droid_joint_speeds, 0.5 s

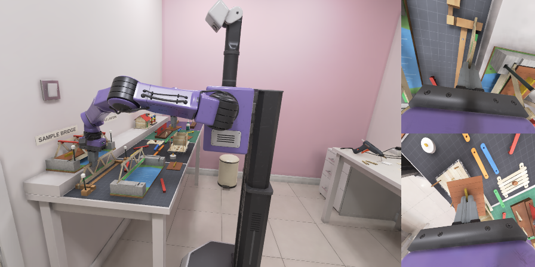R joints 156 89 25 122 56 110 -73, 399 -380 165, 0 0 -100, 94 -34 0, 3. L joints 102 16 54 65 -47 -74 -25, 628 125 76, 9 0 -100, 99 5 9, 3. Torso joints 752. Base. Camera 47 855 449, 13 -96 -25, -99 -14 5

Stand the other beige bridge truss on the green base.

[0.00, 0.01, 0.00, 0.00, -0.01, 0.00, 0.00, 1.00, 0.16, 0.06, 0.07, 0.09, 0.10, -0.19, 0.08, 1.00, 0.001, 0.000, 0.000, 0.000]
